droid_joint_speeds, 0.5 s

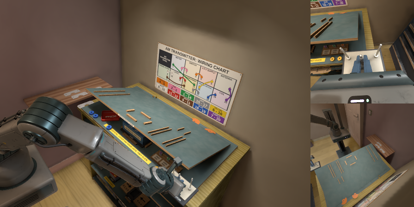R joints 72 48 23 93 58 28 -112, 536 -460 989, 74 2 -68, 3 -100 1, 7. Torso joints 593. Base. Camera 82 -739 1700, 59 58 -56, 73 -68 7

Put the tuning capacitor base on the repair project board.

[0.00, 0.37, 0.12, -0.15, 0.07, -0.20, -0.25, 1.00, 0.000, 0.000, 0.000, 0.000]
